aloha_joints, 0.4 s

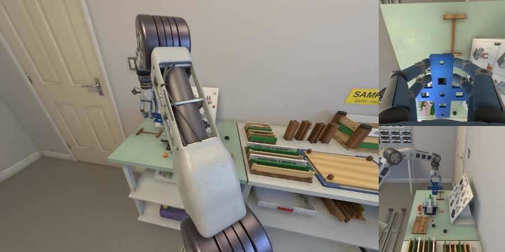R joints 27 37 72 0 70 36, 895 -301 172, 1 0 -100, 44 -90 0, 39, tips 19 -27 146, 18 28 146, -18 27 146, -18 -28 146. Torso joints 315. Base. Head -52 31. Camera 295 119 511, 52 -68 -51, -79 -61 0
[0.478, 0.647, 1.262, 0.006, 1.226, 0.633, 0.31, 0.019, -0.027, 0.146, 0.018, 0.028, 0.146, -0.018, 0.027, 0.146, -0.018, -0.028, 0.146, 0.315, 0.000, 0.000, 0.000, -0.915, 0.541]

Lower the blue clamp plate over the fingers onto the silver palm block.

[0.565, 0.463, 1.578, 0.001, 1.101, 0.547, 0.19, 0.019, 0.001, 0.134, 0.018, -0.013, 0.126, -0.018, -0.014, 0.126, -0.018, 0.013, 0.127, 0.315, 0.000, 0.000, 0.000, -0.915, 0.541]
